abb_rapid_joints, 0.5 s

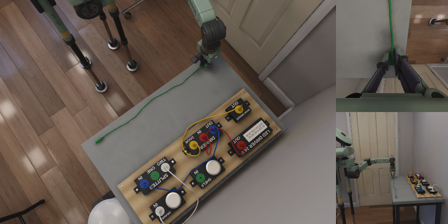R joints -78 100 86 95 82 94 72, 687 273 19, 0 4 -100, -100 0 0, 11. Torso joints 571. Base. Camera 983 -157 1011, -21 16 -96, 60 80 0
MoveAbsJ [-77.9,100.3,85.5,95.0,81.8,94.2,72.1], vmax, fine, tool0;
g_MoveTo 11.0;
Set_torso [570.8];
Set_base [0.0,0.0,0.0];

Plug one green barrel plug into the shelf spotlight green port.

MoveAbsJ [-77.1,102.2,82.8,92.3,78.4,96.7,73.2], vmax, fine, tool0;
g_MoveTo 0.0;
Set_base [0.0,-0.1,0.0];
